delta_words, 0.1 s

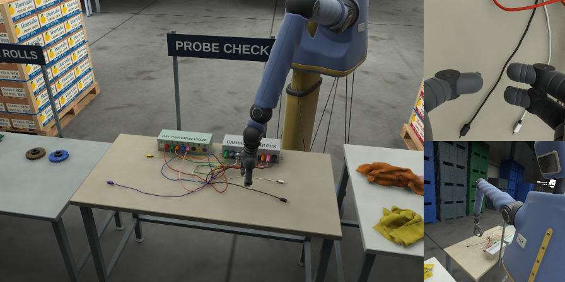R 151 1024 1300, -4 98 18, 1 -18 98, 24, tips 0 -24 158, 15 23 160, -15 22 160. Base. Camera 1123, 0 54 84, 100 0 0

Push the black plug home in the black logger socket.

R right 52 down 10 near 14 tipnear 3 cw 9 close 1t500499500i500500500m500500500 B500500500
